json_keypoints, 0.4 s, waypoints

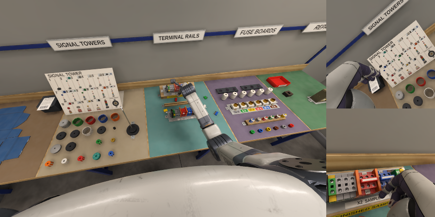R 679 -222 100, 31 22 -93, 78 -62 11, 29, tips 15 16 124, 15 76 125, 6 43 74, -9 40 66, -21 39 60. L 378 506 521, 0 0 -100, -100 0 0, 96, tips 15 12 123, 21 -106 124, 4 -106 125, -13 -107 122, -28 -104 102. Base. Head -9 54. Camera 122 -10 702, 58 -9 -81, -15 -99 0
{"right": {"points": [642.7, -248.5, 211.7, 660.5, -207.3, 97.8, 698.2, -237.5, 103.1], "thumb": [14.7, 16.2, 124.2], "index": [14.5, 76.2, 125.0], "middle": [6.5, 43.5, 73.8], "ring": [-9.5, 40.5, 65.5], "little": [-21.4, 39.1, 59.6]}, "left": {"points": [378.1, 506.4, 641.5, 320.0, 506.5, 521.5, 436.0, 506.4, 521.5], "thumb": [15.0, 12.0, 123.1], "index": [21.1, -105.6, 124.2], "middle": [4.0, -106.2, 125.3], "ring": [-12.6, -106.9, 121.5], "little": [-28.2, -104.4, 102.2]}, "base": [0.0, 0.0, 0.000], "head": [-0.149, 0.950]}

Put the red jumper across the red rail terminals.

{"right": {"points": [650.3, -232.9, 194.4, 668.1, -190.9, 80.5, 707.1, -222.3, 86.2], "thumb": [14.8, 16.2, 124.2], "index": [15.4, 79.5, 125.8], "middle": [6.5, 43.5, 74.0], "ring": [-9.5, 40.6, 65.5], "little": [-21.0, 39.2, 59.0]}, "left": {"points": [378.1, 505.8, 641.8, 320.1, 505.8, 521.8, 436.1, 505.7, 521.8]}, "base": [0.1, -0.1, 0.000], "head": [-0.146, 0.950]}
